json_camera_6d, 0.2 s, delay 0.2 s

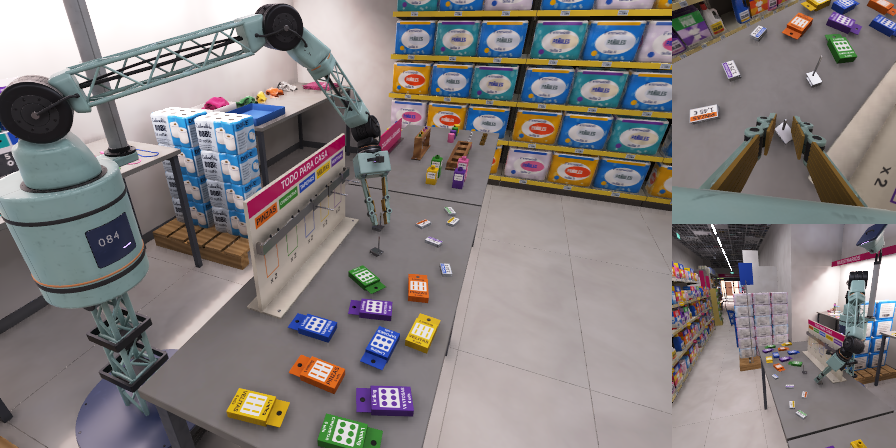R 163 -21 1393, 15 99 -8, -97 13 -20, 32. Base. Camera 1574, -1 -87 -50
{"arm": {"position": [0.163, -0.021, 1.393], "rotation": [0.186, -0.107, -0.977, -0.970, 0.135, -0.200], "gripper": 0.032}, "base": [0.000, 0.000, 0.000]}

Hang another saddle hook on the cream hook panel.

{"arm": {"position": [0.163, -0.021, 1.393], "rotation": [0.187, -0.106, -0.977, -0.970, 0.135, -0.200], "gripper": 0.000}, "base": [0.000, 0.000, 0.000]}
